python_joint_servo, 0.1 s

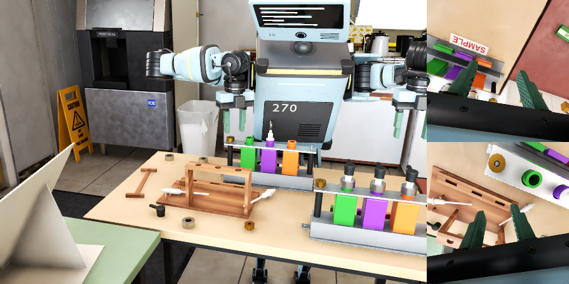R joints 137 54 -92 120 106 -95 41, 424 -235 208, 0 0 -100, -43 90 0, 39. L joints 136 40 -91 85 -78 101 -135, 559 249 251, 0 0 -100, 2 100 0, 62. Torso joints 383. Base. Camera 1571 -187 576, -94 -9 -34, -10 99 0
right.servo_j([2.386, 0.946, -1.611, 2.101, 1.842, -1.663, 0.721])
right.gripper.move(0.039)
left.servo_j([2.372, 0.703, -1.589, 1.486, -1.355, 1.765, -2.354])
left.gripper.move(0.062)
torso.move(0.383)
base.move(0.000, 0.000, 0.000)

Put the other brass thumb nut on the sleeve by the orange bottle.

right.servo_j([2.347, 0.838, -1.574, 1.905, 1.815, -1.700, 0.300])
left.servo_j([2.371, 0.703, -1.589, 1.480, -1.356, 1.766, -2.361])
